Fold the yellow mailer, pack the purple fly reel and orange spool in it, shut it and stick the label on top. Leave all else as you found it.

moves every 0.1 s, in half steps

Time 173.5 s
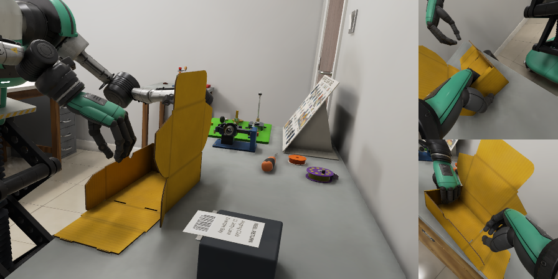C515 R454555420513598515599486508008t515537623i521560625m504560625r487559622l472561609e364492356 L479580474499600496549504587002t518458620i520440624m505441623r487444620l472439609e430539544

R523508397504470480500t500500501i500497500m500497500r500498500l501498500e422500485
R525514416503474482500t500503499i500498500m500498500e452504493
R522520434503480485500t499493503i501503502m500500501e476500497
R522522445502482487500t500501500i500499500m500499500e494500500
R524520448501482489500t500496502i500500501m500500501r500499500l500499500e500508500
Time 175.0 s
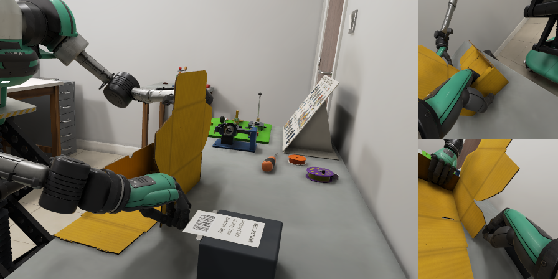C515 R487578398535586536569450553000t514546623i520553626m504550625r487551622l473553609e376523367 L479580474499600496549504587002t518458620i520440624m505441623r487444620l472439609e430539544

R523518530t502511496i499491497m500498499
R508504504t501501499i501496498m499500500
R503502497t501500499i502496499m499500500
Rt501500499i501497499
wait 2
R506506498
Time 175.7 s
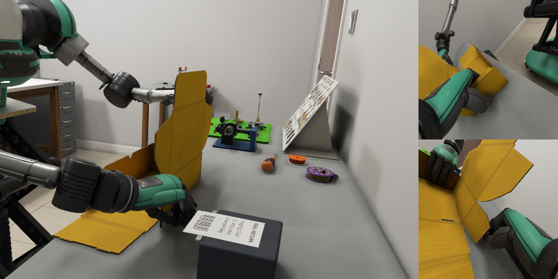C515 R488578401536586535569450553000t514542623i522552626m503551625r487551622l473553609e378525369 L479580474499600496549504587002t518458620i520440624m505441623r487444620l472439609e430539544

R507508496m501500500
R506506498
hold
hold
R496504498506492508500 L497530500
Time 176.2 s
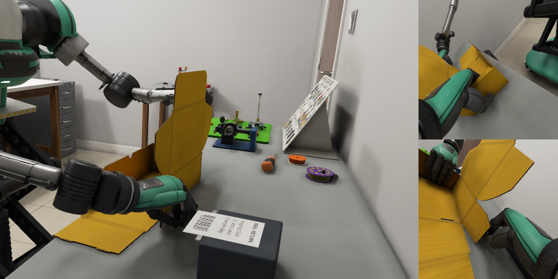C515 R489579401535586536569450553000t514542623i522552626m504551625r487551622l473553609e378525369 L479580474499600496549504587002t518458620i520440624m505441623r487444620l472439609e430539544

R488504502513484515500 L497530503
R487506503516482518500t500503499e524508519
R484508506516482518500
R474508506514482517500
R467502507512482514500
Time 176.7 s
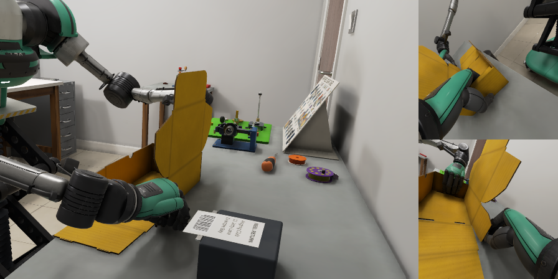C515 R482580402515584551567453558000t514542623i522552626m504551625r487551622l473553609e383526373 L479580474499600496549504587002t518457620i520439624m505441623r487444620l472439609e430539544

R466502513508482506500
R472500513504484499500
R473500512500486494500t501508498i499495498m500498499
R472498513501488492500t503521492i498488495m500495498
R468498522496488485500t505533482i498481490m500491495
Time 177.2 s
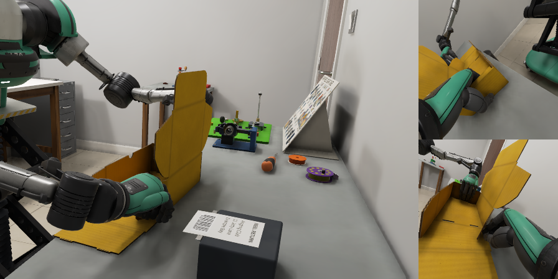C515 R473579406512583555557449565000t514545623i521552626m504551625r487551622l473553609e380527371 L479580474499600496549504587002t518457620i520439624m505441623r487444620l472439609e430539544

R465500533490488479500t506535480i498478489m501491495
R463500540489492475500e447496474
R468502546488500473500t507531482
R482506560490510479500t506527484i499481491m500491495
R498508572495518488500t504519489i499485494m499493497
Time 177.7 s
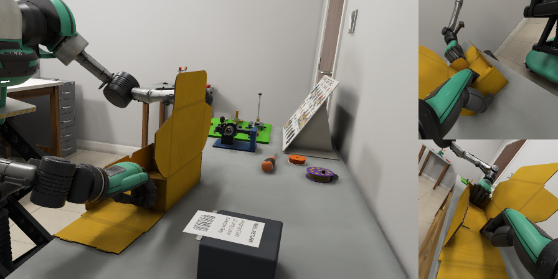C515 R466579419529584546546446570000t513549622i520552626m505552625r487551622l473553609e367527366 L479580474499600496549504587002t518457620i520439624m505441623r487444620l472439609e430539544

R513506571499522496500t502511494i500490496m498496498
R525504560499522498500t501502497i501494498m499499499
R531502542500520500500t500495500i499500500m499501500
R526500525500514500500m500501501
R502502490500494500500e504496499
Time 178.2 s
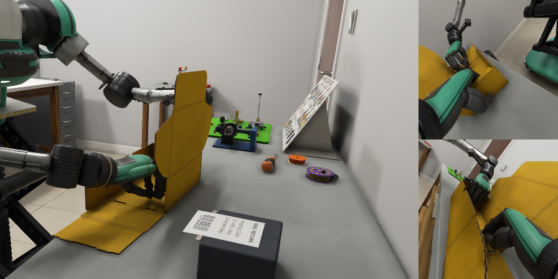C515 R471579430537584540556445562000t513544622i522552626m503552626r487551622l473552609e367529367 L479580474499600496549504587002t518457620i520439624m505441623r487443620l472439609e430539544

R478502458500474500500i500499500
R463502426500466500500m500499500
R458504410501464502500m500499499
R453504404501466502500t502514495i499492497m501495498
R445502408501468502500t504527486i497484492m501492495e494482487
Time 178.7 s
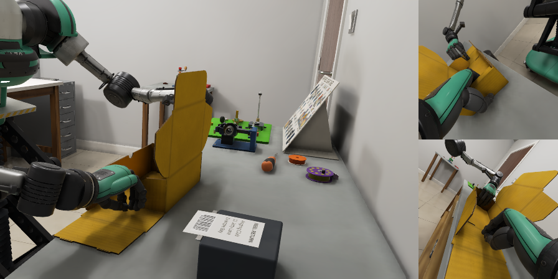C515 R460579411524583549536445575000t513546621i523550626m503551626r487551622l473553609e365527365 L479580474499600496549504587002t518457620i520439624m505441623r487443620l472439609e430539544

R430502430500472503500t503520491i498488495m501494497
R418500456498478501500t502509496i500494498m501496498
R407502492t502499500i502499500m501498499
R402502518t501495501i500502501m500499500
R404504535501498502500t500496501
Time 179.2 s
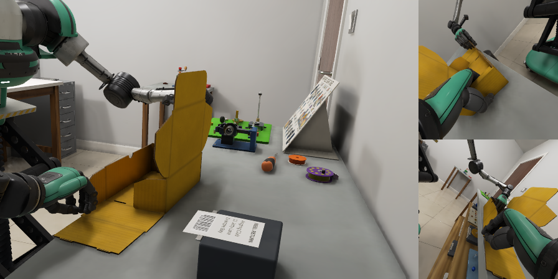C515 R436579407518584551527446580000t513545621i523551626m503552626r487551622l473553609e351520359 L479580474499600496549504587002t518457620i520439624m505441623r487443620l472439609e430539544

R420502542
R460502558e478476493
R502502567
R538502541m501499499
R554502504
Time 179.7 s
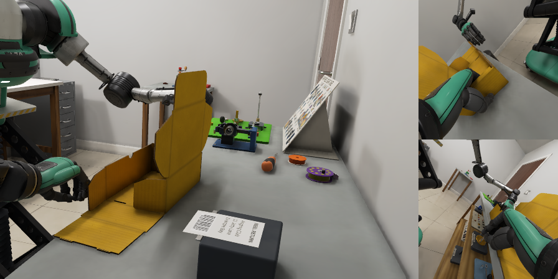C515 R432579419518584552526445580000t513544621i523551626m503551626r487551622l473553609e347517358 L479580474499600496549504587002t518457620i520439624m505441623r487443620l472439609e430539544

R562500484t501500500i499500500
R565500481
R568500487
R570502496
R571502500
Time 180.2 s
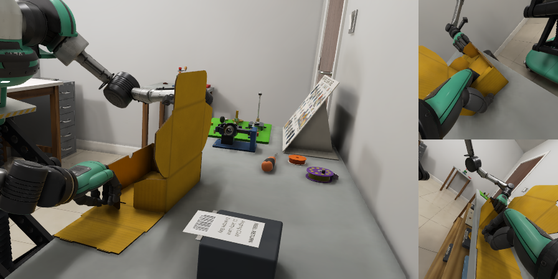C515 R449579416517584552526445579000t513545621i522551626m504552626r488551621l473553609e359525362 L479580474499600496549504587002t518457620i520439624m505441623r487443620l472439609e430539544

R568502506e558514522
R554502538500496500500e553512523
R537502574500492500500e546514524
R519502578498490501500
R508500559498488501500
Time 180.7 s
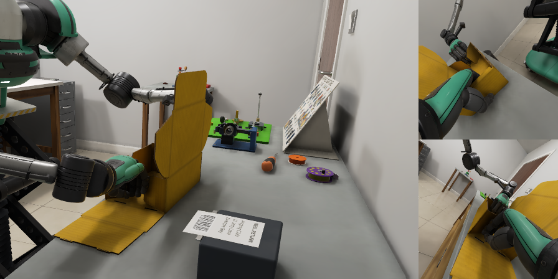C515 R459579429514584553521446581000t513544621i522550626m504552625r487551622l473553609e372529368 L479580474499600496549504587002t518457620i520439624m505441623r487443620l472439609e430539544

R498502541500486500500
R494498526500488500500
R495472497500506500500
R497446463500522500500
R491442434500520500500
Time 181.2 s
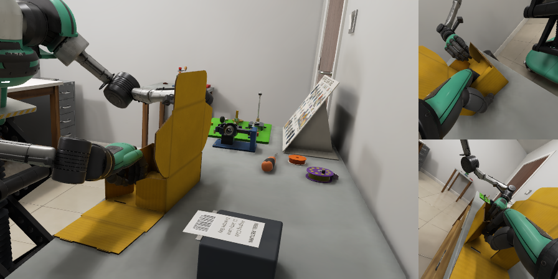C515 R457571429516584552524446581000t513544621i522551626m504552625r487551622l473553609e370527366 L479580474499600496549504587002t518457620i520439624m505441623r487443620l472439609e430539544

R485454424503512500500i501500500e456462467
R486474434503508500500t500498501i501501501m500500499r500502500l500502500
R489488447503506500500t500494501i501504501m500503500r500504500l500504500
R491500455504506499500t500488501i500511501m500508500r500508500l500507500
R493502458504508499500t500491501i500506500m500505500r500505500l500505500
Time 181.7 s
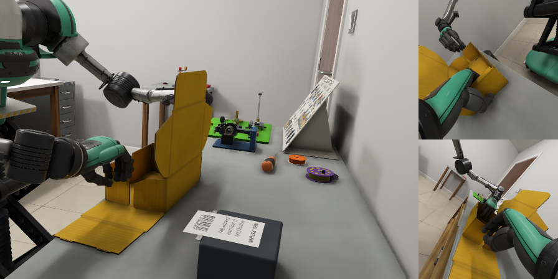C515 R453566414521582553529443577005t513537622i523557627m504556625r487556622l473558609e360521361 L479580474499600496549504587002t518457620i520439624m505441623r487443620l472439609e430539544

R493504461503510500500t500490501i500511501m500508500r500508500l499508500
R492504462503508500500t501496501i499504499m500504500r500504500l500505500
R493502461504508499500t501493501i498506499m500507500r500507500l500508500
R493504461504508499500t501498501i498501499m500503500r500503500l500503500
R493504461503508497500t501494501i499506500m500506500r500507500l500506500
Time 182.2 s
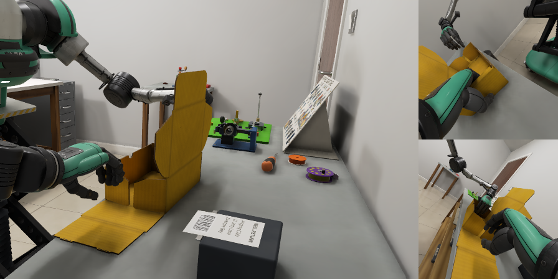C515 R451566404526580553534441573020t514529624i521565626m504564625r487564622l473567609e354519359 L479580474499600496549504587002t518457620i520439624m505441623r487443620l472439609e430539544

R493506461503508497500t501498500i500503500m500503500r500503500l500503500e479508500
R496506461503508500500t501494500i500506499m500507500r500507500l500507500e480514504
R497510463503508500500t500499500i500501499m500502500r500502500l500502500e481516506
R499508462504508499500t500494501i500506500m500506500r500506500l500506500e485512504
R496512461504508499500t500497500i500503500m500503500r500503500l500502500e487514506
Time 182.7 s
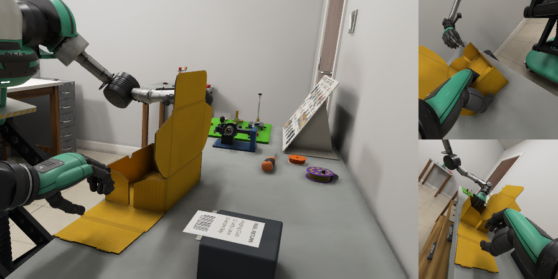C515 R449567394531578554539438568033t515523624i521571625m504571625r487572622l473574609e350522360 L479580474499600496549504587002t518457620i520439624m505441623r487443620l472439609e430539544

R499510462504508499500t500493500i500507500m500507500r500507500l500507500e488516508
R499512462503508500500t500498500i500501500m500501500r500501500l500501500e489518509
R499514464503508500500t500494500i500506500m500506500r500506500l500506500e491522511
R500516469503508497500t500498500i500502500m500502500r500502500l500502500e492524512
R503528485506504498500t500493500i500508500m500508500r500508500l500508500e500534518
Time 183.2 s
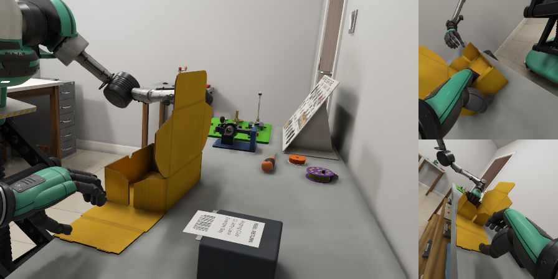C515 R448570385537576554542435563045t515517624i521577625m504577625r487578622l473580609e347527362 L479580474499600496549504587002t518457620i520439624m505441623r487443620l472439609e430539544

R506536498506502498500t500493500i500506500m500506500r500506500e507540523
R507526505l500505500
R504510502502500499500
hold
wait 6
L497518503
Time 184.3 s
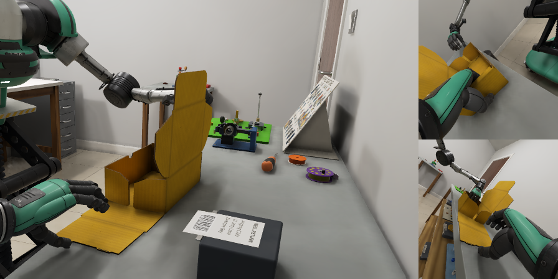C515 R449574385538574555542433561058t514510624i521583625m504583625r487583622l473586610e348532365 L479580474499600496549504587002t518457620i520439624m505441623r487443620l472439609e430539544

L498510504501500502500
L500508506491500505500
L499508508478500508500
R500498500 L501508510471500512500t502478489i500518493r501502499
L501508510469500510500t502476488i500522492m500509497r501504499l500503500
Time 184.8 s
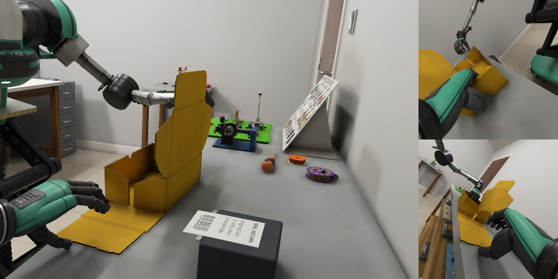C515 R449574385538574555542433561058t514510624i521583625m504583625r487583622l473586610e348532365 L479580474494598483549518586002t518456619i519438625m505440624r487442621l472439609e428541546

L502506509469500510500
R501502504i500501500m500501500r500501500l500501500 L501506507471500509500
R507502518 L501506504481500506500
R513500534t501499500
R515500542r500501500
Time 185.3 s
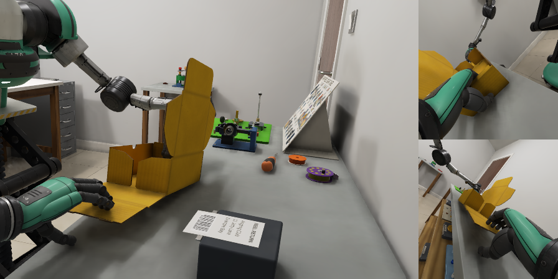C515 R450574389538574556542433561059t515510624i521584625m504584625r487584622l473587609e348533366 L479580475488593465547536581002t517457620i519439625m504441624r488443621l472442609e426543546

R514500541 L499504498500500500500
R508498528 L497504497512500498500
R503496513 L498504494523500493500e508490506
R501496504 L496506493529500491500
R503496503 L498506494529500491500
